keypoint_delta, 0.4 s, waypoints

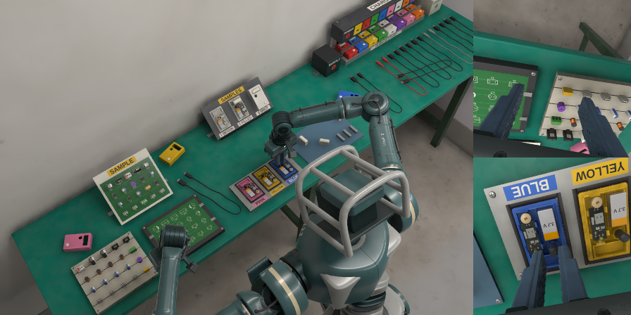R 110 1413 1012, 1 100 -1, -80 1 -60, 15. L -255 1341 592, -24 97 9, -79 -14 -60, 60. Base. Camera 1474, -3 81 59, 100 3 0

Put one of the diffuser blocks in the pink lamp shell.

R584481553535499494463499506 L500500500 B500500500
